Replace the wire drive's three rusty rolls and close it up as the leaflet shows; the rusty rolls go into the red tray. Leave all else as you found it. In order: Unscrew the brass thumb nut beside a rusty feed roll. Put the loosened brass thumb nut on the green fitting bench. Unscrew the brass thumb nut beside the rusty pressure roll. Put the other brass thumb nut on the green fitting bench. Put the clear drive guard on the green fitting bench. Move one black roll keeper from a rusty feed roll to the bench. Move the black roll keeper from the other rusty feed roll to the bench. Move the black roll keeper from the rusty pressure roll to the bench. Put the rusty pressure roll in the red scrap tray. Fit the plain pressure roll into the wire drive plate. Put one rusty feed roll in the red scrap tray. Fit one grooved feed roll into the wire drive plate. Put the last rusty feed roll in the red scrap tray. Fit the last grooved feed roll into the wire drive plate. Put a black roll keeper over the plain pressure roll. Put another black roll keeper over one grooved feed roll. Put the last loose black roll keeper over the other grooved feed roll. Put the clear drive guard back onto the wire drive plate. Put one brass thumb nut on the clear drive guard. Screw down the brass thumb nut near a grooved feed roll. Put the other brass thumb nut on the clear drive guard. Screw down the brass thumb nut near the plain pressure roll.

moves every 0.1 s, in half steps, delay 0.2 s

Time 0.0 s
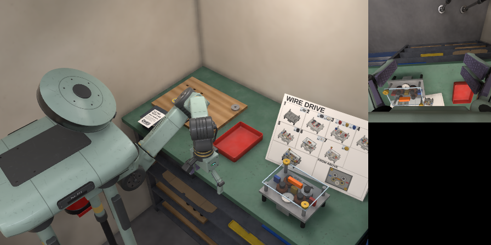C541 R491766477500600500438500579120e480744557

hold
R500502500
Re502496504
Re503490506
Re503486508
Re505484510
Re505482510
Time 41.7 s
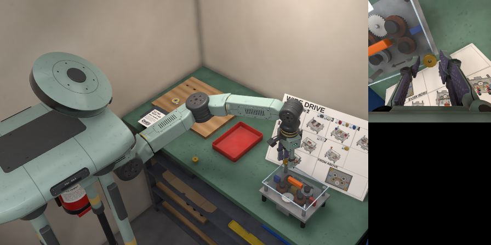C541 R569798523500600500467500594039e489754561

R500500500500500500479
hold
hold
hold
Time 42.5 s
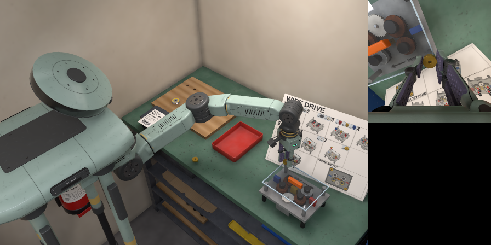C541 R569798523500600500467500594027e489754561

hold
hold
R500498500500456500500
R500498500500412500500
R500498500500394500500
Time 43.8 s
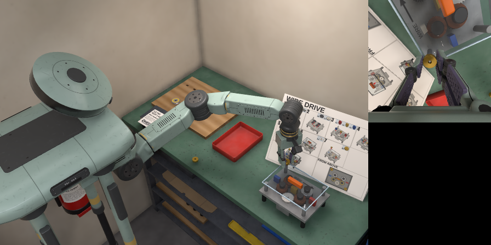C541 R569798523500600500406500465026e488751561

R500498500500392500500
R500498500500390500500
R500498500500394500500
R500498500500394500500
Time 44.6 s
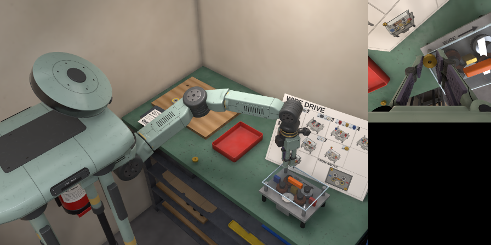C541 R569798523500600500535500406026e487746561

R500498500500392500500
R500498500500394500500
R500498500500392500500
R500498500500394500500
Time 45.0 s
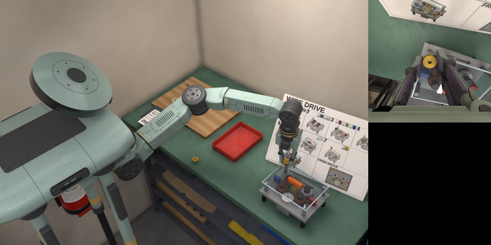C541 R569798523500600500592500461026e486743560

R500498500500392500500
R500498500500394500500
R500498500500400500500
R500498500500436500500
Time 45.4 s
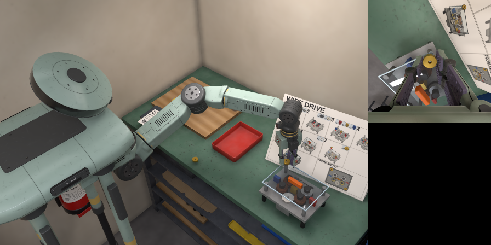C541 R569798523500600500593500537026e486740559

R500498500500476500500
hold
hold
hold
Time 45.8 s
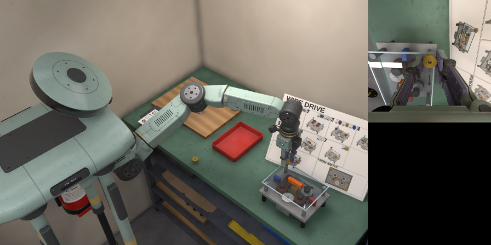C541 R569798523500600500572500569026e485738558

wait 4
R500496500500502500515
R500496500500510500510
R500496500500548500500
R500500500500588500500
R500502500500608500500
R499502501500612500500
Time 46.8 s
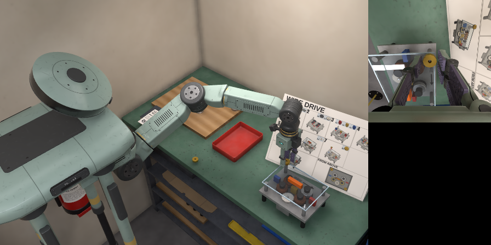C541 R569797523500600500582500557036e485738558

R500502500500614500500
R500500500500610500500
R500500500500608500500
R500500500500612500500
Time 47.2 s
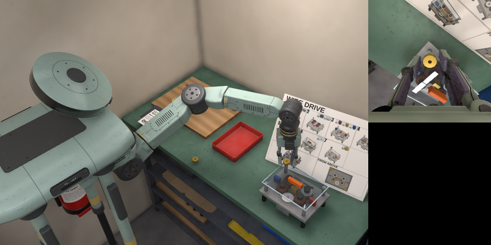C541 R569798523500600500598500480036e486742559

R500502500500612500500
R500500500500614500500
R500500500500612500500
R501500501500612500500
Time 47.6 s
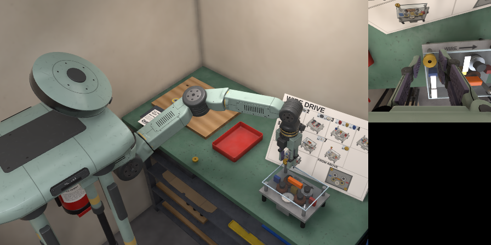C541 R569798523500600500553500415036e487745560

R500502500500614500500
R500500500500612500500
R500500500500610500500
R501500499500612500500
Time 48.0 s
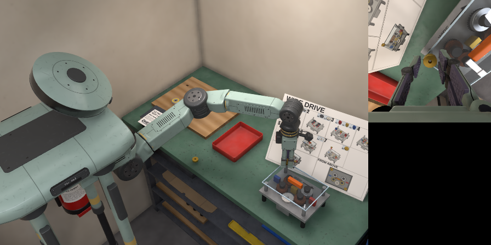C541 R569798523500600500474500404036e488748561

R500500500500610500500
R500500500499614499500
R500500500499612499500
R500500500500612500500
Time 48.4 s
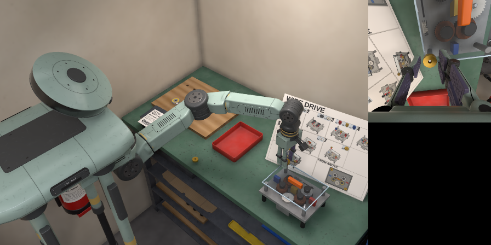C541 R569798523500600500412500453036e488750561

R500500500500614500500
R500500500500614500500
R500500500500612500500
R501500499500610500500
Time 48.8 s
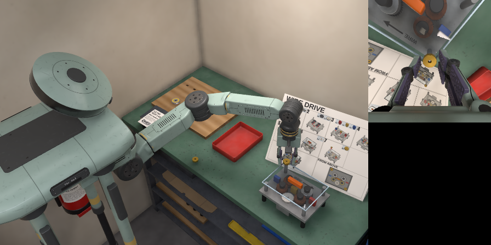C541 R569798523500600500405500532036e489752561

R500500497500612500500
R499500499500612500500
R499500501500612500500
R500500500500606500482
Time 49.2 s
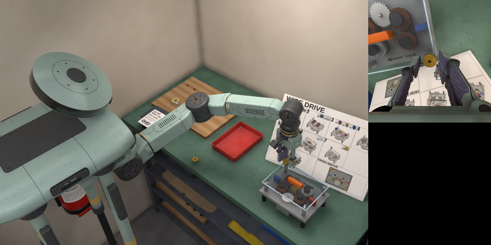C541 R569798523500600500459500591036e489754561

R500500500500562500500
R500500500500512500500
R500500500500456500500
R500500500501412499500
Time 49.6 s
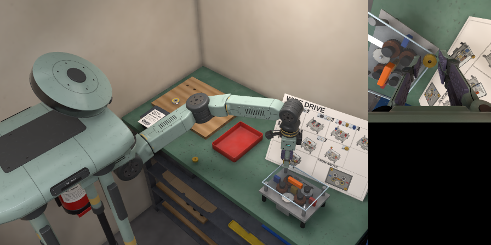C541 R569798523500600500526500597033e489755561

R500500500501392499500
R501500501500386500500
R501500501500388500500
R501500501500390500500
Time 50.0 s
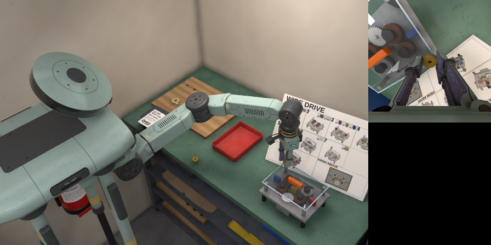C541 R569798523500600500475500597027e489754562

R501500501500390500500
R501500501500388500500
R501500501500386500500
R501500501500386500500
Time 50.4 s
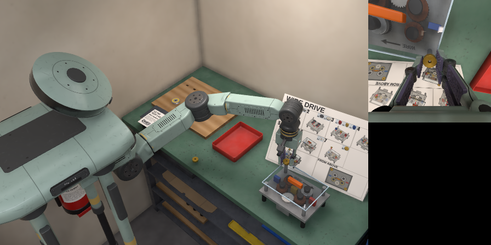C541 R569798523500600500412500548026e489752561

R500500500500388500500e500498500
R499500501500390500500
R499500501500388500500
R499500501500386500500
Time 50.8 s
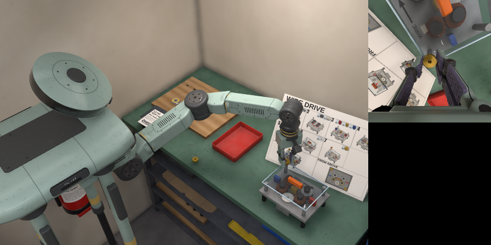C541 R569798523500600500405500468026e488751561

R500500500500390500500
R500500500500388500500
R499500501500386500500
R499500501500388500500
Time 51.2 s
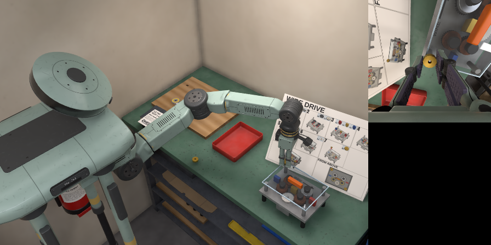C541 R569798523500600500458500409026e488749561

R500500500500390500500
R500500500500388500500
R500500500500390500500
R500500500500388500500
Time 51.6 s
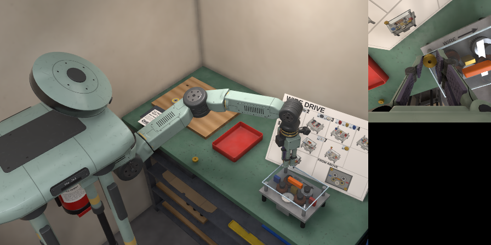C541 R569797523500600500539500408026e487746560

R500500500500388500500
R500500500500388500500
R500500500500390500500
R500500500500388500500
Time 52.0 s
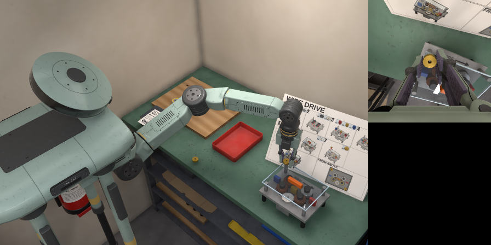C541 R569797523500600500594500466026e487743560

R500500500500388500500
R500500500500396500500
R500500500500432500500
hold
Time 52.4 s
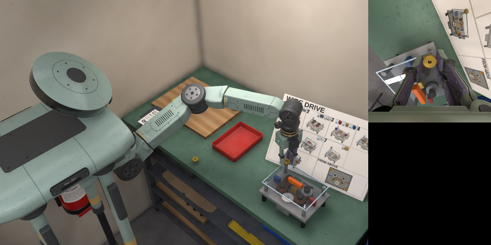C541 R569797523500600500590500544026e486740558

R500500500500496500500
hold
R500500500500500500514
R500500500500502500510
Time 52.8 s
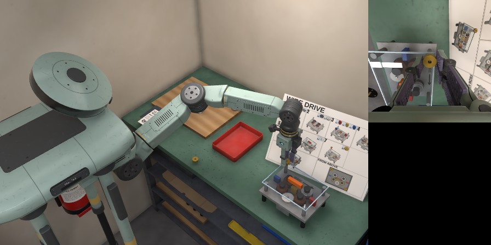C541 R569797523500600500572500569026e486739558

R500500500500512500500
R500500500500548500500
R500500500500588500500
R500500500500608500500
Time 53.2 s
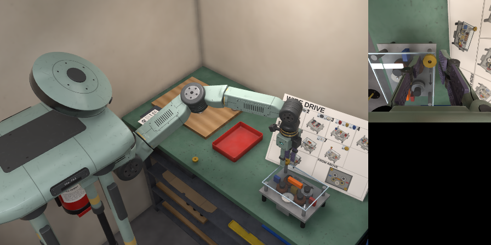C541 R569797523500600500577500564036e486739558

R500500500500612500500
R500500500500612500500
R500502500500612500500
R501500501500610500500
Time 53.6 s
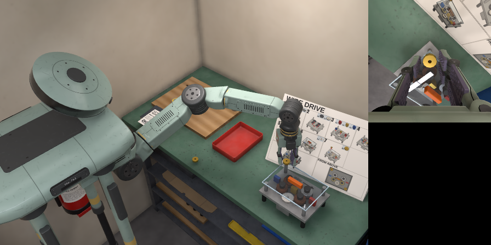C541 R569797523500600500600500491036e486742559

R500500500500610500500
R500500500500612500500
R500500500500612500500
R501500501500612500500
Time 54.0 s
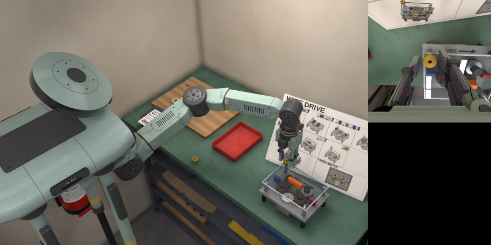C541 R569797523500600500562500421036e487745560

R500500500500612500500
R500500500500610500500
R500502500500612500500
R500500500500612500500
